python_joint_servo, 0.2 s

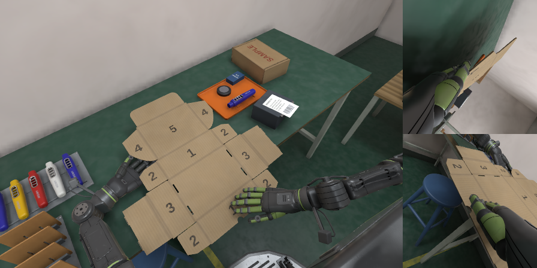R joints 18 49 -75 135 2 -51 38, 258 -47 716, 12 13 -98, 63 76 18, 28, tips 55 104 74, 26 141 101, 5 153 103, -17 143 99, -39 123 85. L joints 32 24 -8 48 119 -80 63, 575 210 859, 12 -79 60, -46 50 74, 16, tips 55 -104 75, 26 -141 100, 4 -128 120, -15 -125 114, -39 -123 85. Torso joints 357. Base. Camera 117 237 1445, 56 -30 -77, -50 -87 -3
right.servo_j([0.315, 0.855, -1.304, 2.355, 0.027, -0.884, 0.672])
right.gripper.move(0.028)
right.move_thumb(0.055, 0.104, 0.074)
right.move_index(0.026, 0.141, 0.101)
right.move_middle(0.005, 0.153, 0.103)
right.move_ring(-0.017, 0.143, 0.099)
right.move_little(-0.039, 0.123, 0.085)
left.servo_j([0.563, 0.427, -0.140, 0.834, 2.083, -1.391, 1.091])
left.gripper.move(0.016)
left.move_thumb(0.055, -0.104, 0.075)
left.move_index(0.026, -0.141, 0.100)
left.move_middle(0.004, -0.128, 0.120)
left.move_ring(-0.015, -0.125, 0.114)
left.move_little(-0.039, -0.123, 0.085)
torso.move(0.357)
base.move(0.000, 0.000, 0.000)

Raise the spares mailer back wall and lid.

right.servo_j([0.338, 0.687, -1.270, 2.362, 0.006, -1.114, 0.711])
right.move_index(0.026, 0.143, 0.097)
right.move_middle(0.005, 0.154, 0.102)
right.move_ring(-0.017, 0.144, 0.098)
right.move_little(-0.040, 0.123, 0.085)
left.servo_j([0.567, 0.436, -0.159, 0.831, 2.100, -1.387, 1.086])
left.move_thumb(0.056, -0.104, 0.075)
left.move_index(0.027, -0.143, 0.097)
left.move_middle(0.004, -0.129, 0.119)
left.move_ring(-0.014, -0.125, 0.113)
left.move_little(-0.040, -0.123, 0.085)
